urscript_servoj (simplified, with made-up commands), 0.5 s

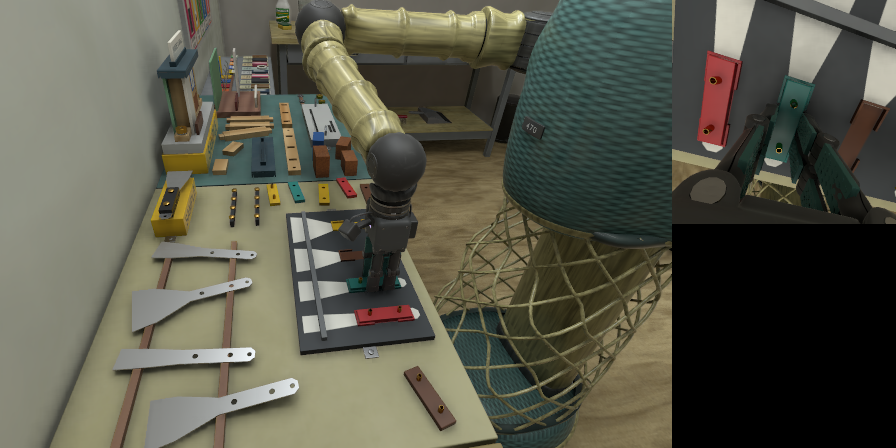R joints 92 14 77 111 88 78 -79, 563 156 35, 1 0 -100, -7 -100 0, 25. Torso joints 656. Base. Camera 778 635 523, -21 -78 -59, -97 23 4
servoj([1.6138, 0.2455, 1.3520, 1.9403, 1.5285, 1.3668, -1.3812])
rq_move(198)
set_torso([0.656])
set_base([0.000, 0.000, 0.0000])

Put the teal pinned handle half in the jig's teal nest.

rq_move(164)
set_base([0.000, 0.000, 0.0001])
